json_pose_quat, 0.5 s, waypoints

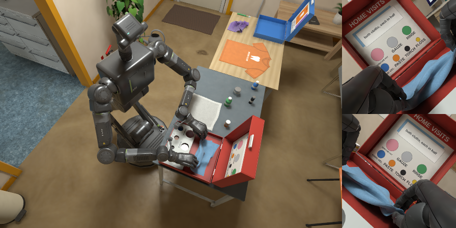R 575 -89 809, 45 26 -86, 74 43 52, 0, tips 16 41 122, 20 56 125, 4 56 125, -13 52 122, -28 54 109. L 529 80 811, 51 1 -86, -86 -2 -51, 0, tips 14 -38 125, 21 -50 126, 4 -48 126, -13 -47 121, -28 -49 110. Base. Camera 657 -475 1949, -30 43 -85, 78 62 3
{"right": {"position": [0.575, -0.089, 0.809], "rotation": [0.132, 0.481, 0.834, 0.234], "gripper": 0.000, "thumb": [0.016, 0.041, 0.122], "index": [0.020, 0.056, 0.125], "middle": [0.004, 0.056, 0.125], "ring": [-0.013, 0.052, 0.122], "little": [-0.028, 0.054, 0.109]}, "left": {"position": [0.529, 0.080, 0.811], "rotation": [0.191, -0.689, 0.674, -0.187], "gripper": 0.000, "thumb": [0.014, -0.038, 0.125], "index": [0.021, -0.050, 0.126], "middle": [0.004, -0.048, 0.126], "ring": [-0.013, -0.047, 0.121], "little": [-0.028, -0.049, 0.110]}, "base": [0.000, 0.000, 0.000]}

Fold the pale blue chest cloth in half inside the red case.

{"right": {"position": [0.571, -0.090, 0.806], "rotation": [0.135, 0.480, 0.833, 0.239], "thumb": [0.016, 0.045, 0.121], "index": [0.021, 0.054, 0.124], "middle": [0.004, 0.057, 0.124]}, "left": {"position": [0.526, 0.079, 0.807], "rotation": [0.195, -0.689, 0.672, -0.189], "gripper": 0.001, "thumb": [0.016, -0.052, 0.121], "index": [0.020, -0.042, 0.123], "middle": [0.005, -0.044, 0.123]}}
